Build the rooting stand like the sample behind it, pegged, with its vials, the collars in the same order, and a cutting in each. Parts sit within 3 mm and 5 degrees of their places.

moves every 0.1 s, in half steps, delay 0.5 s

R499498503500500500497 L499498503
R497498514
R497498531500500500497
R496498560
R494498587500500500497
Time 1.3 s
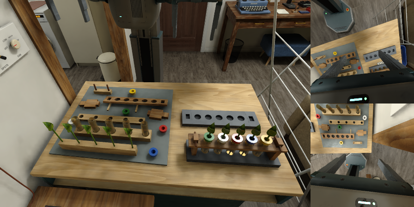C545 R412561432500600500403500525128e342508477 L532576410500600500597500475128e602522456

R492498604
R492498615500500500497
R491498616e464486551
R492498615502500499497e467484552
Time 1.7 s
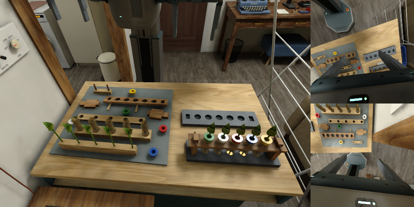C545 R412561434500600500403500525122e341508477 L533576410500600500597500475128e602522456

R493498600502500499500
R495498578502500499497
R496498549
R498500527502500499497
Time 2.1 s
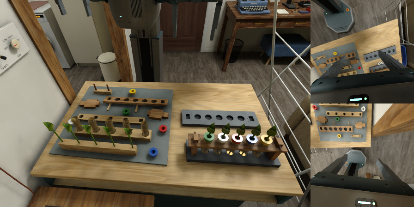C545 R411561451500600499403500525116e335507484 L532576410500600500597500475128e602522456

hold
R500500504502500499497
hold
R499498503500500500497
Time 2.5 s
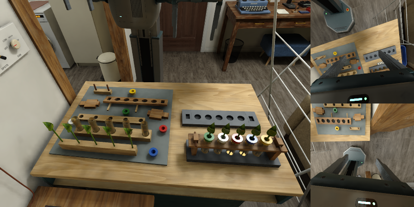C545 R410561466500600499403500525110e331504492 L532576410500600500597500475128e602522456

hold
R499498503500500500497
R498498505
R498498505500500500497
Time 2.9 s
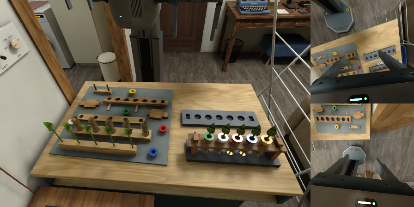C545 R410561468500600500403500525104e330504493 L532576410500600500597500475128e602522456

hold
R498498505500500500497
hold
R498498505500500500497
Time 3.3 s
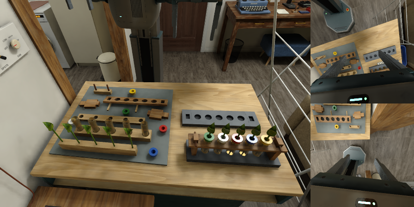C545 R410561468500600500403500525098e330504493 L532576410500600500597500475128e602522456

R499498503
R499498503500500500497
B501496496
R499498503500500500497 B503484485
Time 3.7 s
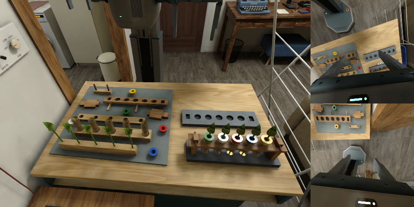C545 R410561468500600500403500525092e330504494 L532576410500600500597500475128e602522456

B506468471
R484502504499500498497 B508455459
B509449453
R487502505499500498497 B508450453
